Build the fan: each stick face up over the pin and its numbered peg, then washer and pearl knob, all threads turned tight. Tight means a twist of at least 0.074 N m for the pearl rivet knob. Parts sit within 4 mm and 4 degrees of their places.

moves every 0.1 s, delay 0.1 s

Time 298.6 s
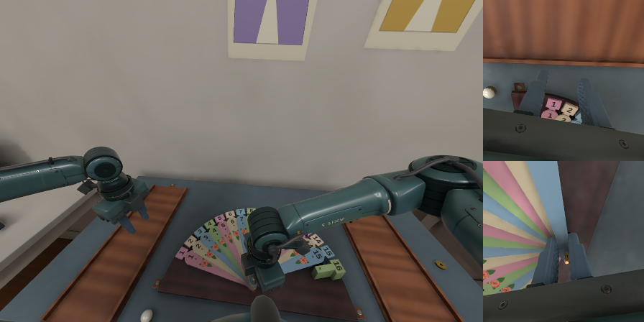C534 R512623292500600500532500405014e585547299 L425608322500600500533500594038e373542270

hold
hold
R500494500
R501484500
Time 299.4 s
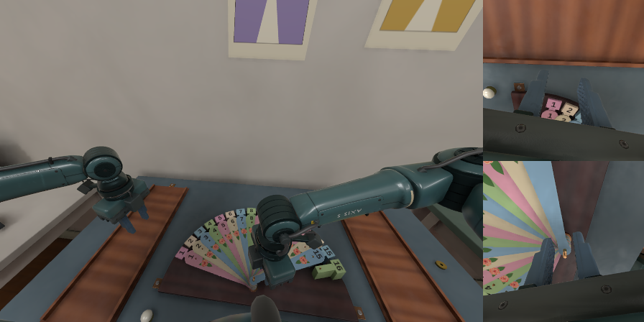C534 R518614292499600499527500404025e592541295 L426607322500600500533500594038e373542270

R551497495500512500500
R552500495500512500500
R552500495500512499500
R552500495500512499500
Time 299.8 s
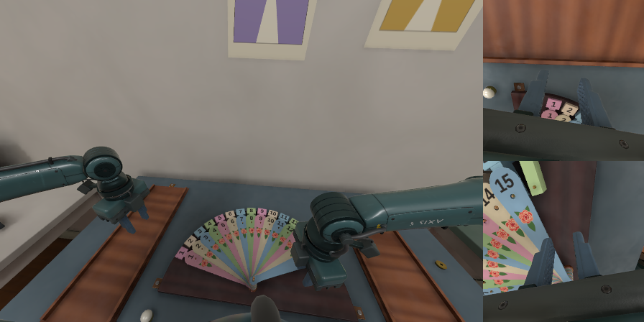C534 R541612290498600500509500400025e614539279 L425608322500600500533500594038e373542270

R550501495500512499500
R546501495500511499500
R537501496499509500500e519501458
R526502498499506500500
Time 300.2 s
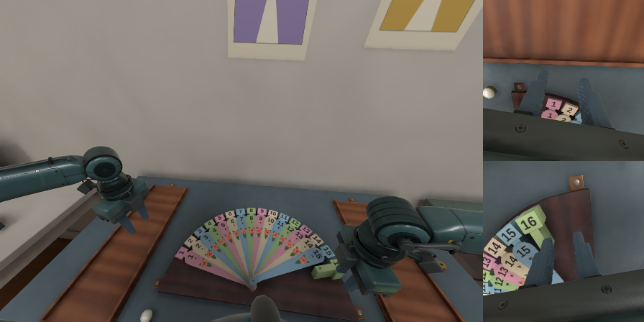C534 R562612288499600500491500400025e630541256 L425608322500600500533500594038e373542270

R514502500500503499500
R505501500
R501500500
hold
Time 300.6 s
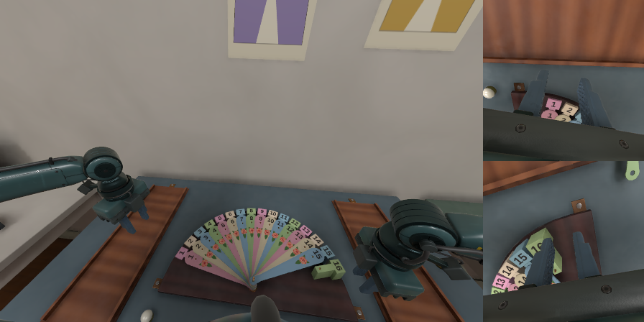C534 R570613287499600500485500401025e633542248 L425608322500600500533500594038e373542270

hold
B496498500
B485493500
B472486500
B460481500
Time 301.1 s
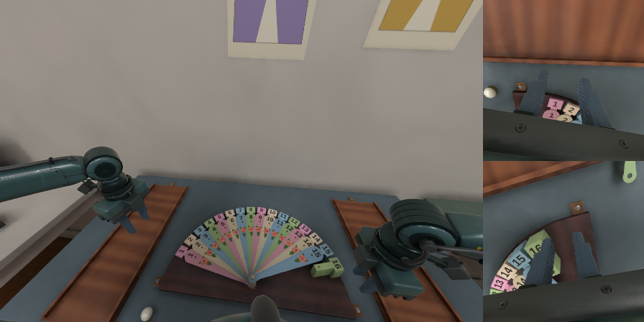C534 R570613287499600499485499401025e633542247 L426609322500600499533500594038e374542269

R501500498 B454478500
B454477500
B460480500
B470486500
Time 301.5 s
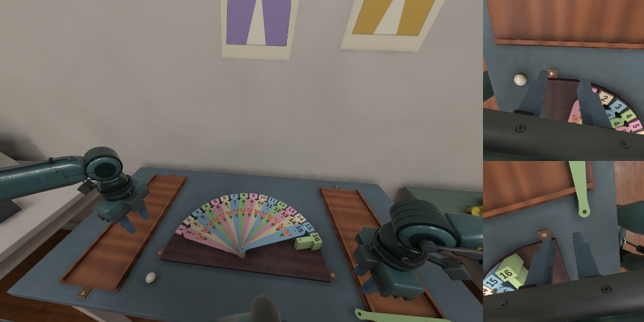C534 R570613287499600500485500401025e633542248 L426608323500600500533500594038e373542270

B485493500
L499501502500500500500
hold
hold
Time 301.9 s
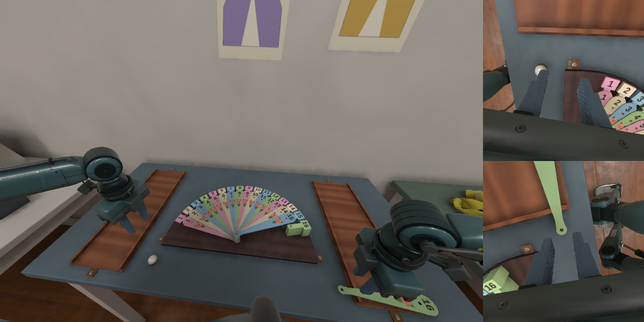C534 R570613287499600500485500401025e633542248 L425608323500600500533500594038e373542270

hold
L500500499
hold
hold
R500502500
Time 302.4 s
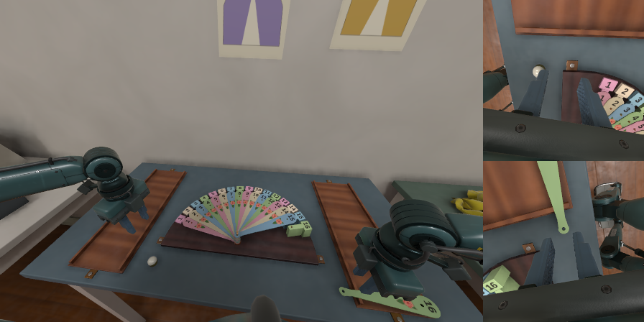C534 R570613287499600500485500401025e633542248 L425608322500600500533500594038e373542270

R500510500
R501519501
R501524501
R501524501
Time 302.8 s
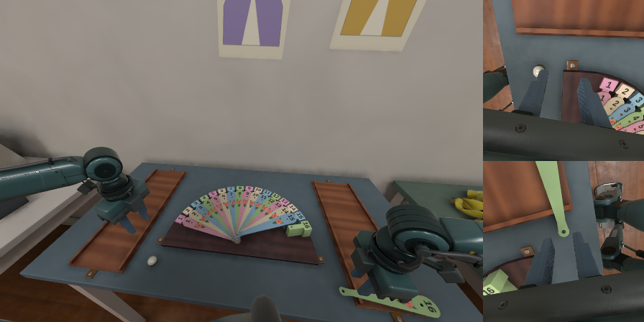C534 R570617287499600500485500401025e632543249 L425608322500600500533500594038e373542270

R501523501
R500523500
R500517500
R500509500
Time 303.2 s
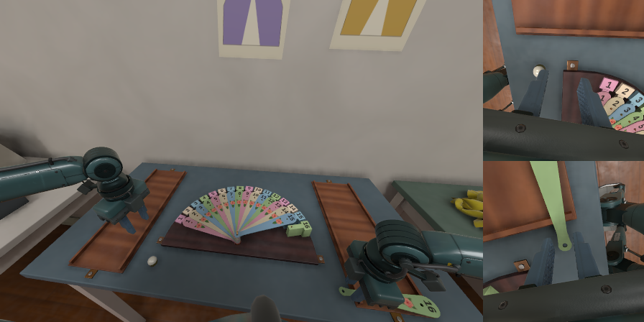C534 R570628288499600500485499401025e632547251 L425608322500600500533500594038e373542270

R500506500
R500506500
R500504500
hold
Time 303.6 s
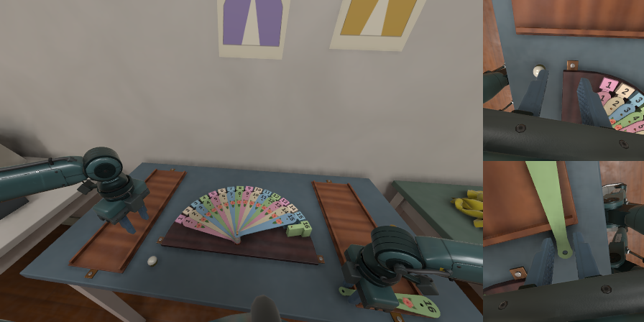C534 R570631288499600500485500401025e631548252 L425608322500600500533500594038e373542270

hold
R500500500500501500475
hold
hold
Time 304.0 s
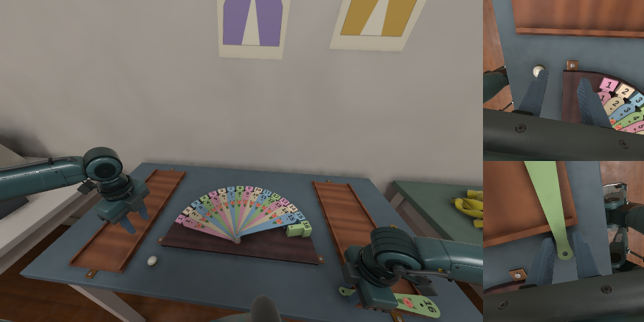C534 R570632288499600500485500401020e631549252 L425608322500600500533500594038e373542270

hold
hold
hold
R500498500
R500490500
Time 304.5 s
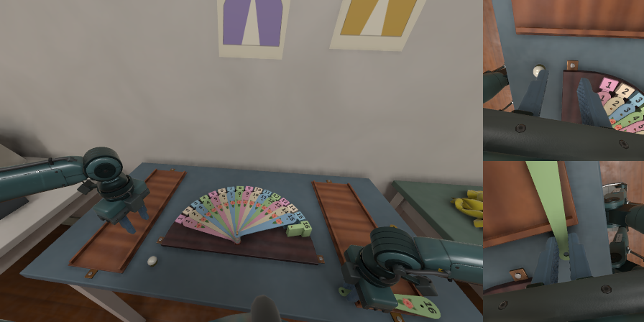C534 R570632288499600500484500401014e631549252 L425608322500600500533500594038e373542270

R499480501
R493468504500499500500e500487503
R485461508500498499500e494483514
R474467514500496498500e486484532
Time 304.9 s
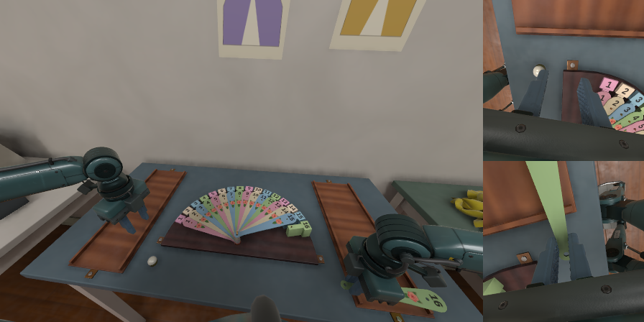C534 R568621289499600500485500401014e631545252 L425608322500600500533500594038e373542270

R465477518500495497500
R459488521500495497500
R457496522501495497500
R456499522501495497500
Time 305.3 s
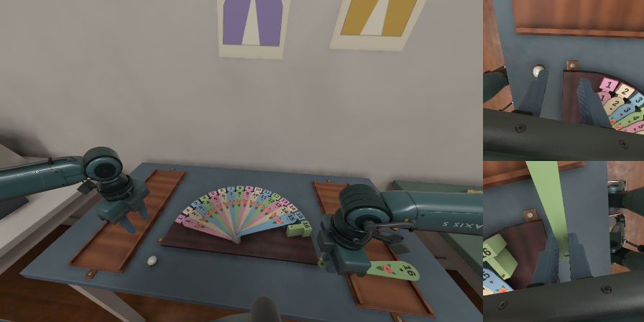C534 R552612297504600500493500400014e622540270 L425608322500600500533500594038e373542270

R456499522500494497500e455497542
R456500522500494497500e453497537
R457500522501495497500e453499531
R457500522501495497500e453500526
